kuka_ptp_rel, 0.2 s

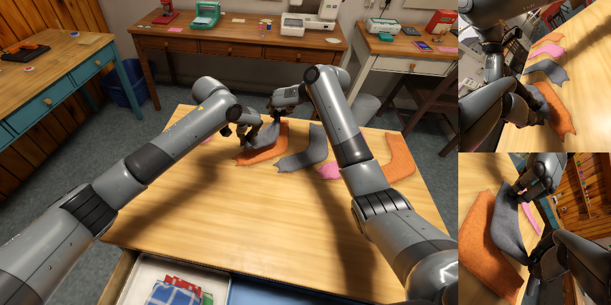R joints 36 27 -2 80 56 -76 -69, 708 -255 197, 40 -6 -91, 30 95 7, 0, tips 17 40 122, 24 57 124, 6 53 123, -14 43 56. L joints 53 14 -45 84 54 -68 -16, 596 -125 199, 10 -1 -99, -26 96 -3, 0, tips 16 -36 125, 24 -52 125, 6 -50 126, -14 -43 56. Torso joints 591. Base. Head -7 49. Camera 128 -10 678, 65 -8 -75, -12 -99 0

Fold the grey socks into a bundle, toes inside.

R: PTP_REL {A1 -1.38, A2 1.44, A3 2.28, A4 0.57, A5 1.69, A6 -1.28, A7 -1.92}
L: PTP_REL {A1 1.51, A2 -2.26, A3 -2.02, A4 -1.55, A5 -1.14, A6 1.08, A7 2.41}
